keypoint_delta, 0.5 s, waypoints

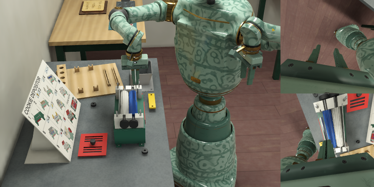R -41 881 1410, 2 100 1, -100 2 -4, 2. L 397 798 1280, 1 100 0, -26 0 96, 42. Base. Camera 1125, -1 56 83, 100 2 0

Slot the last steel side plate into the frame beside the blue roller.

R507534473495500498504500499 L500500500500500500500500500 B500500500
